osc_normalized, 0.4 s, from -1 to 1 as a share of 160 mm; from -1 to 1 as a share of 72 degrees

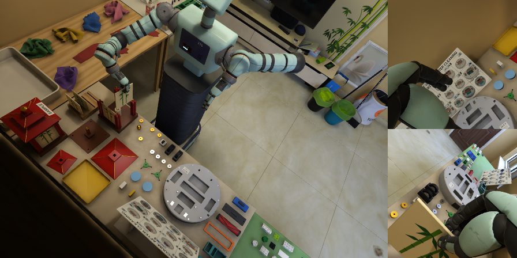R 474 -121 342, 0 1 -100, -1 100 1, 0, tips 13 34 104, 18 46 104, 4 46 103. L 365 294 555, 1 0 -100, -100 -1 -1, 81, tips 13 10 103, 18 -89 104, 3 -90 105. Base. Camera 993 457 1320, -51 -15 -85, -59 78 22

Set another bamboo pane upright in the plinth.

[-0.008, 0.012, -0.033, -0.002, 0.001, 0.014, 1.00, 0.000, 0.000, 0.000, 0.000, 0.000, 0.000, 0.000, 0.000, 0.000, -0.001, -0.002, 0.001, 0.000, 0.000, 0.000, -1.00, 0.000, 0.000, 0.000, 0.000, 0.000, 0.000, 0.000, 0.000, 0.000, 0.000, 0.000, 0.000]
